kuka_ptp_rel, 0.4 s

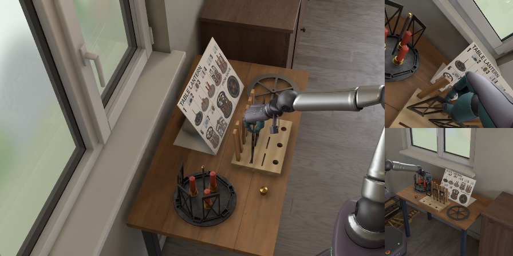R joints 89 43 65 101 -45 26 -10, 496 -310 213, 2 -13 -99, 100 -2 2, 0, tips 15 38 124, 17 53 125, 7 44 64, -10 42 57, -22 42 51. Torso joints 594. Base. Camera 315 852 1631, 22 -60 -77, -96 -28 -5

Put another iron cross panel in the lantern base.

PTP_REL {A1 0.39, A2 -0.17, A3 0.63, A4 -0.24, A5 0.41, A6 0.61, A7 -0.33}
GRIP(0.4)
SET_middle({middle_x 0.0, middle_y 1.0, middle_z -0.6})
SET_ring({ring_x -0.2, ring_y 1.1, ring_z -1.1})
